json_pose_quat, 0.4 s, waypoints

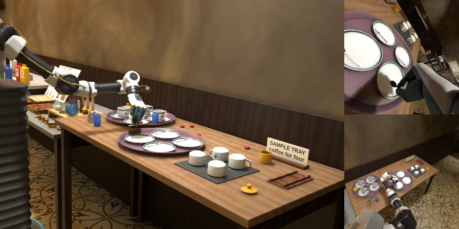R 502 -494 881, -26 3 -97, -8 -100 0, 0, tips 15 36 125, 17 51 125, 7 44 68, -10 41 60, -21 40 54. Base. Camera -600 -1848 1320, 69 69 -22, 72 -70 5
{"arm": {"position": [0.502, -0.494, 0.881], "rotation": [0.007, -0.990, 0.042, 0.132], "gripper": 0.000, "thumb": [0.015, 0.036, 0.125], "index": [0.017, 0.051, 0.125], "middle": [0.007, 0.044, 0.068], "ring": [-0.010, 0.041, 0.060], "little": [-0.021, 0.040, 0.054]}, "base": [0.000, 0.000, 0.000]}

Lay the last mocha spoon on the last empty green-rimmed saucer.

{"arm": {"position": [0.502, -0.495, 0.833], "rotation": [0.007, -0.991, 0.041, 0.130], "thumb": [0.016, 0.044, 0.123], "index": [0.017, 0.048, 0.124], "middle": [0.006, 0.044, 0.067], "ring": [-0.010, 0.042, 0.061]}}
